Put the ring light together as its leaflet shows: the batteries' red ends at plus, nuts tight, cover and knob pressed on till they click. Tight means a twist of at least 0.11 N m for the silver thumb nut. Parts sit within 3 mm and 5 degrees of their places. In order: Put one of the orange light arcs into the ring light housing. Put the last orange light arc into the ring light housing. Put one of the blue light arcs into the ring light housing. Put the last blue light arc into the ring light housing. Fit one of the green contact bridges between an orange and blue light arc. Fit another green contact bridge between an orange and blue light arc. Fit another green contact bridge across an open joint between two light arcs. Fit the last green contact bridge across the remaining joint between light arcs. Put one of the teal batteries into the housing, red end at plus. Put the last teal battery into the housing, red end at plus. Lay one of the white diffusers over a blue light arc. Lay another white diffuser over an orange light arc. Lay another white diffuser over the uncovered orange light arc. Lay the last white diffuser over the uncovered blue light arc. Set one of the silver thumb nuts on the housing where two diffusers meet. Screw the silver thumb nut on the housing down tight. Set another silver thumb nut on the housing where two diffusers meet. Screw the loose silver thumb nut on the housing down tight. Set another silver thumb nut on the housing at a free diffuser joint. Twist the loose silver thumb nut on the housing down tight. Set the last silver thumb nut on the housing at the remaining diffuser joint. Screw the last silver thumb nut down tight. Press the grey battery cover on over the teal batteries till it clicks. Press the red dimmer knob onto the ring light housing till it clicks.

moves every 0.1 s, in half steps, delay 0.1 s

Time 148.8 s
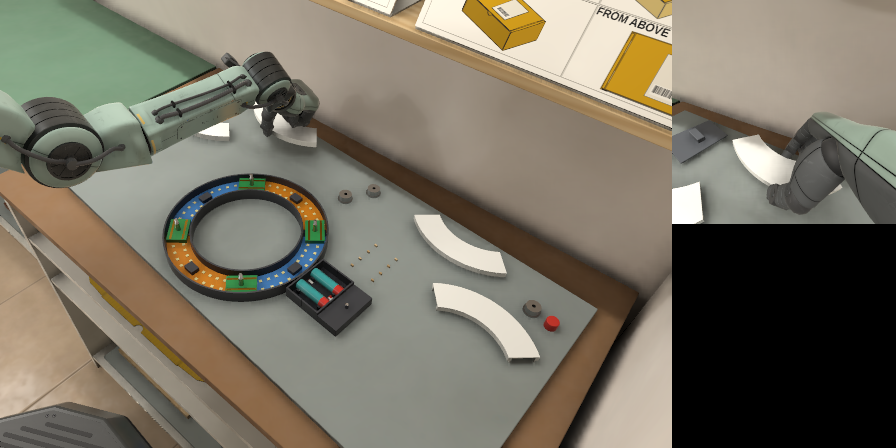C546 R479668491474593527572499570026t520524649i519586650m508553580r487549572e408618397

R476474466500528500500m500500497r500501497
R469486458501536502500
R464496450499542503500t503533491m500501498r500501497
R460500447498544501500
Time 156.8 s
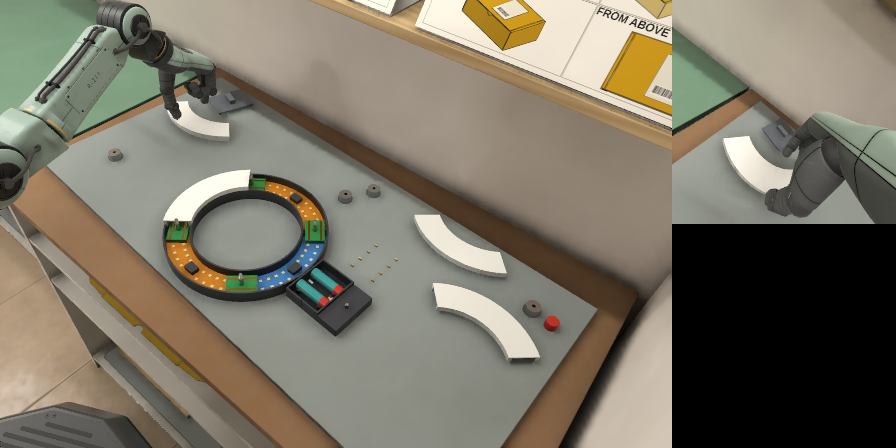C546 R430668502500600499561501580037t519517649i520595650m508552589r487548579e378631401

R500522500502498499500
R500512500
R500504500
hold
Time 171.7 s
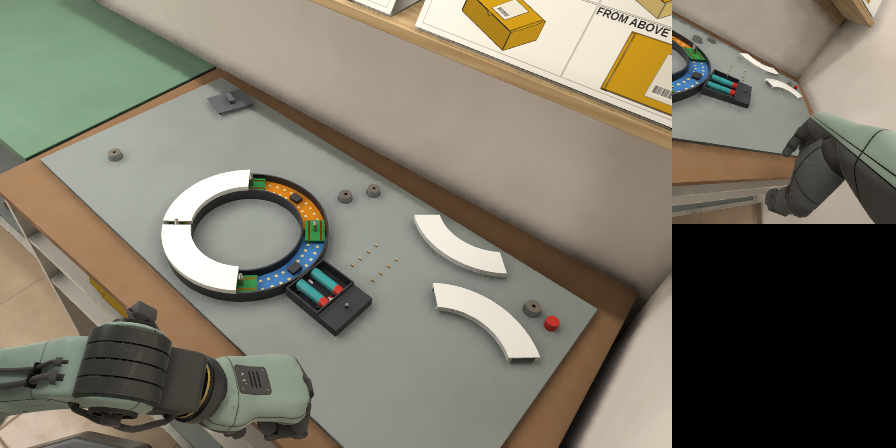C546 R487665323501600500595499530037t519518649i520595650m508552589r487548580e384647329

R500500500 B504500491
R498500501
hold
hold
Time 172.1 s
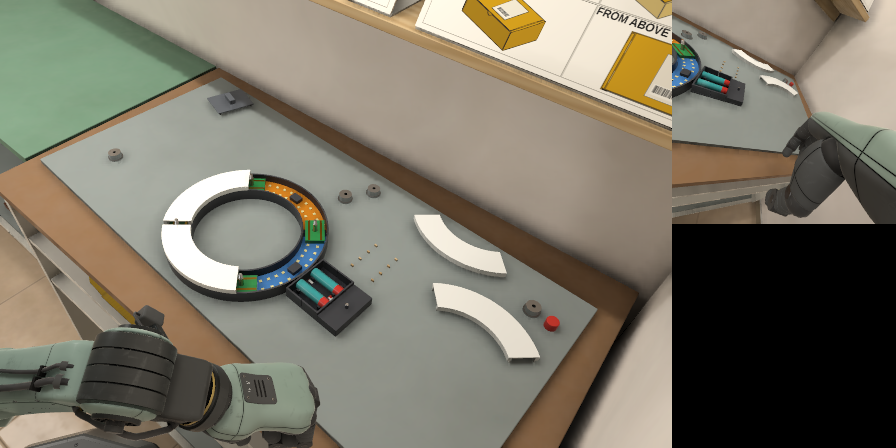C546 R488665321501600500596499527037t519518649i520595650m508552589r487548580e386647330

hold
R506500504t500499500i499501500
R518500513500496500500
R543500529497492499500i500501500
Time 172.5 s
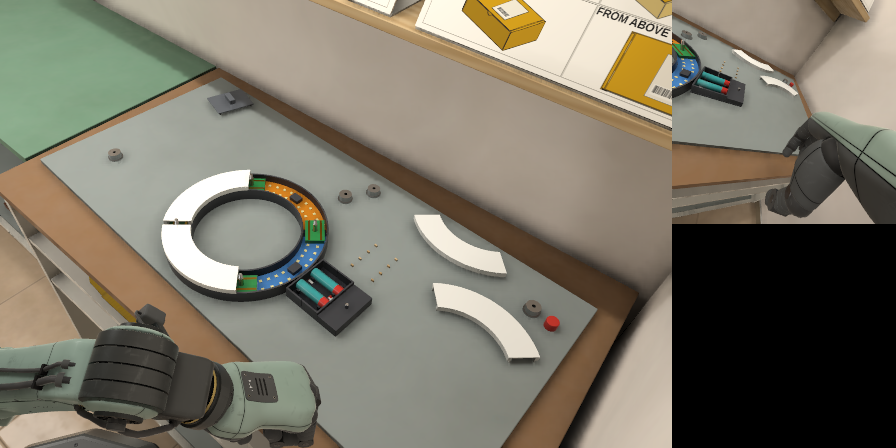C546 R489665322501600500596499529037t519517649i519595650m508552589r487548580e387646329

R566500545496488500500
R587500559495484498500
R598500566495482498500
R601498569494482496500
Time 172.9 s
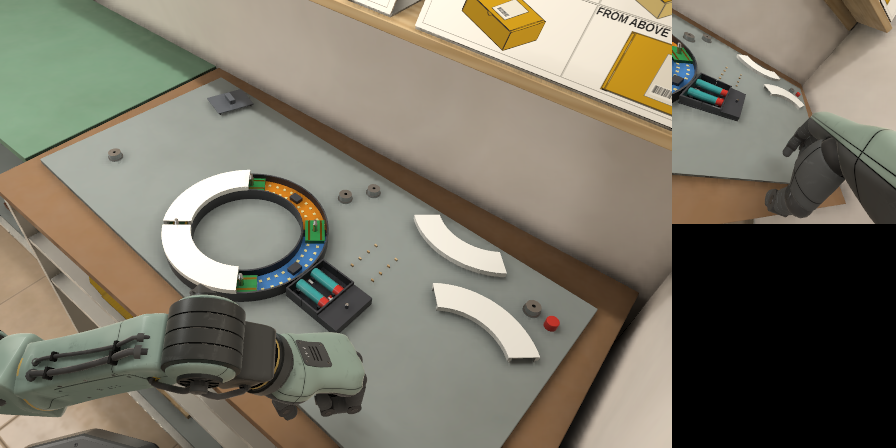C546 R507665334501600496592500539038t519517649i520596650m508552589r487548580e404645328

R603498568494480496500
R603500570496480495500
R603500570496482495500
R603498570495482493500
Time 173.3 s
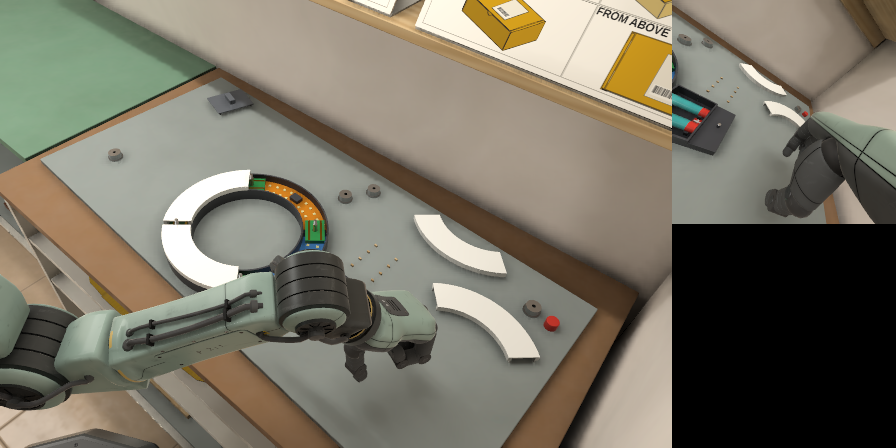C546 R531666350504600492585501552038t519517649i520596650m508552589r487548580e425638332

R601498569495480493500
R595498564495482493500
R592498561497484493500
R583500556497484493500
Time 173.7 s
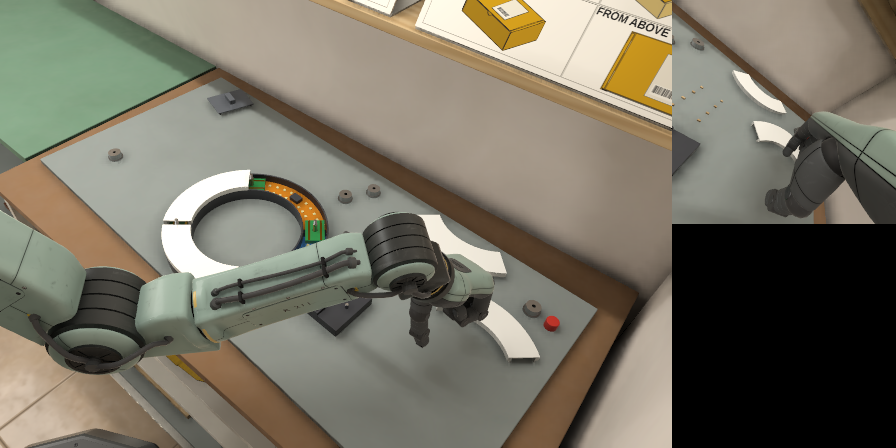C546 R552665364508599488577501564038t519517649i520596650m508552589r487549580e444627338

R575500551498486494500
R569502547498488494500
R560510539498488494500
R548520531498490494500
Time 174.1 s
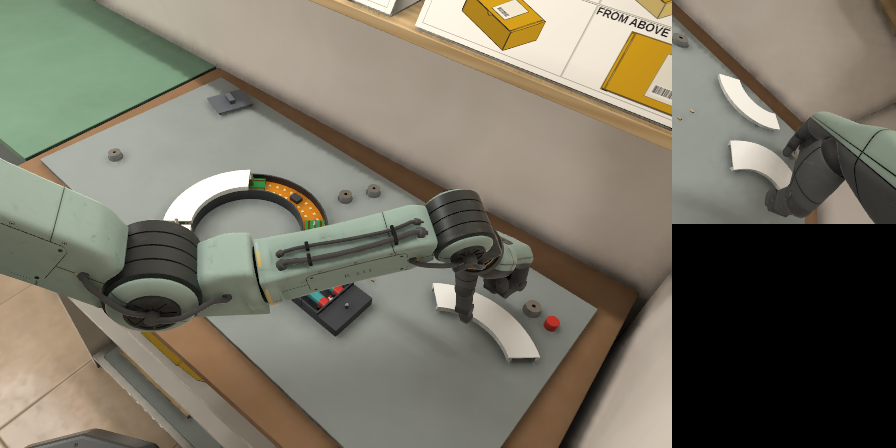C546 R568667375512598487570502571038t519517649i520596650m508552589r487549580e459613343

R528526517
R511528507501498497500
R503520501
R502508499
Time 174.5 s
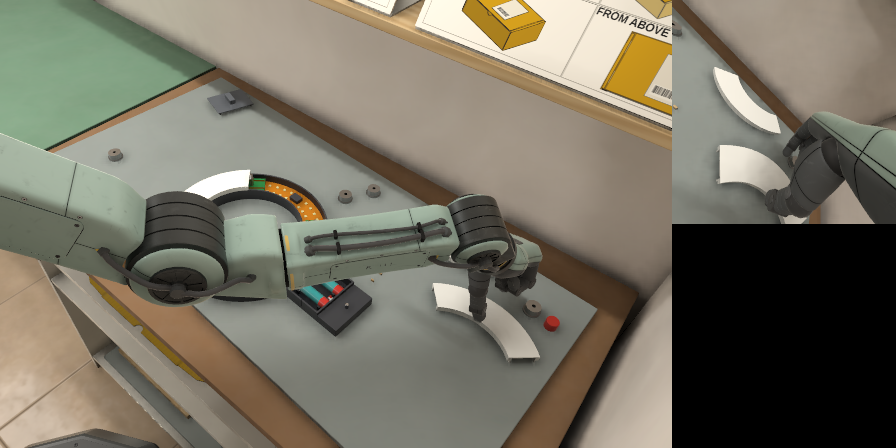C546 R572672377513598486568501573038t519517649i520596650m508552589r487549580e463608344

R499504498
hold
hold
R500502500
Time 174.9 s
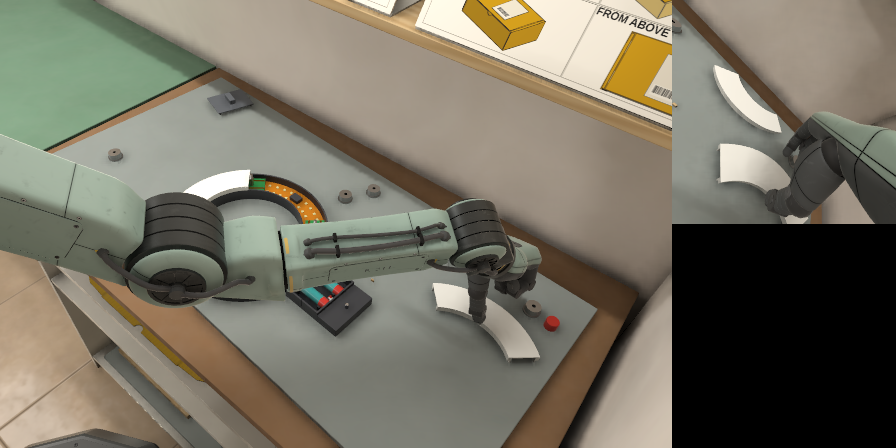C546 R572672377514598487568500573038t519517649i520596650m508552589r487548580e463608344

R499508498
R500516496
R500524496
R501530497
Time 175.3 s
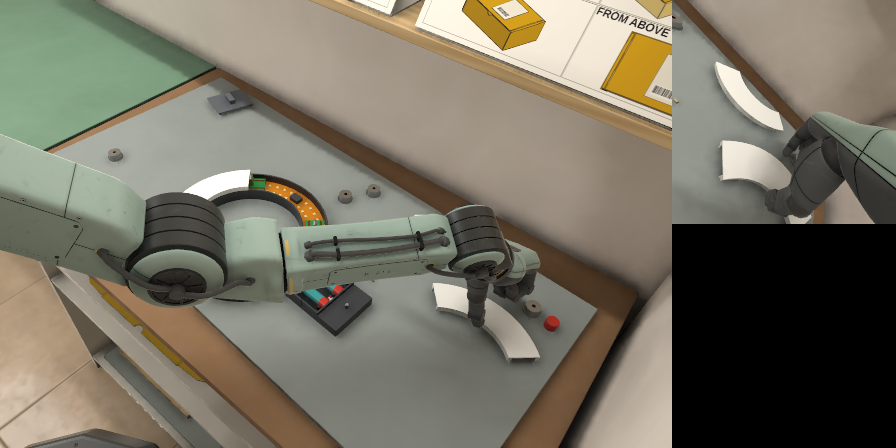C546 R572676376513598487568500573038t519517649i520596650m508552589r487548580e463607344

R499524498
R500512500
R500504500
hold
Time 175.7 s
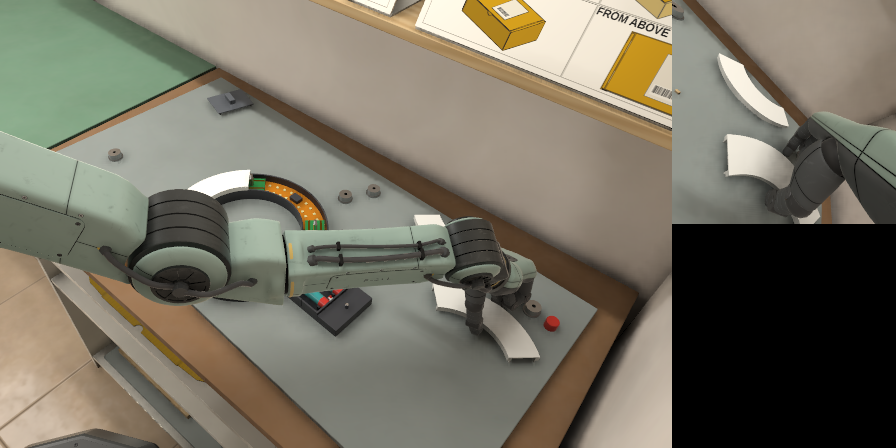C546 R572679376514598487568500573038t519517649i520596650m508552589r487548580e464607344

hold
Rt501502500i500498500
Rt501505500i500495500
Rt500505500
Rt500504500i500495500
Rt500503500i500495500
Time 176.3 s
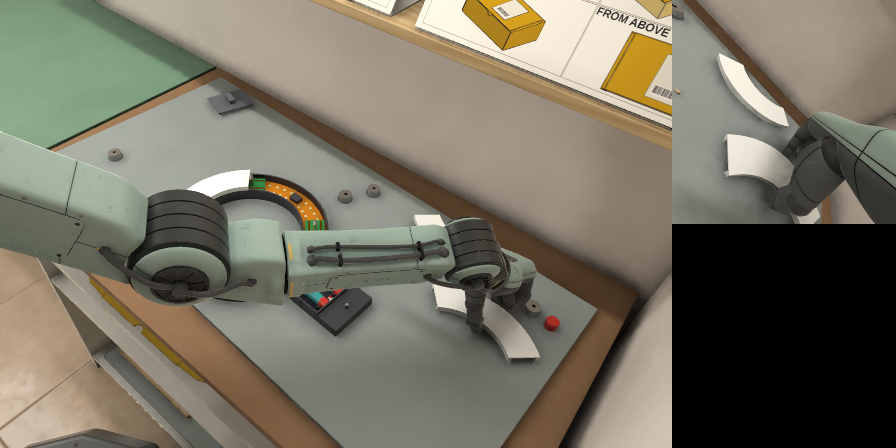C546 R572679376514598487568500573032t520521649i519592650m508552589r487549580e464607344

Rt500503500i500495500
Rt500503500i500495500
Rt500504499i501495499
Rt501515497i502484497m500500497r500500497
Rt502526494i504473493m500500496r500500496
